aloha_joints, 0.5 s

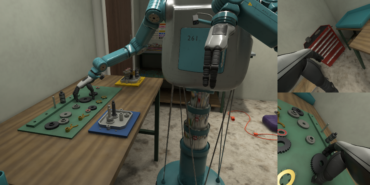R joints -41 31 39 96 29 -42 32, 180 -634 23, 1 -1 -100, 63 -78 1, 77, tips 15 1 125, 24 93 125, 6 93 126. L joints 63 18 -54 115 32 -111 63, 468 66 316, 0 0 -100, -100 0 0, 96, tips 15 12 123, 21 -106 124, 4 -106 125. Torso joints 419. Base. Camera 1014 95 471, -85 -38 -37, -40 91 -2
[1.105, 0.321, -0.947, 2.004, 0.551, -1.940, 1.101, 1.00, 0.015, 0.012, 0.123, 0.021, -0.106, 0.124, 0.004, -0.106, 0.125, -0.714, 0.537, 0.677, 1.674, 0.503, -0.727, 0.554, 0.80, 0.015, 0.001, 0.125, 0.024, 0.093, 0.125, 0.006, 0.093, 0.126, 0.419, 0.000, 0.000, 0.000]

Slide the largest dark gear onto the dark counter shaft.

[1.105, 0.321, -0.947, 2.003, 0.551, -1.940, 1.101, 1.00, 0.015, 0.012, 0.123, 0.021, -0.106, 0.124, 0.004, -0.106, 0.125, -0.713, 0.535, 0.677, 1.674, 0.500, -0.729, 0.557, 0.53, 0.015, 0.010, 0.125, 0.024, 0.084, 0.125, 0.006, 0.084, 0.125, 0.419, 0.000, 0.000, 0.000]
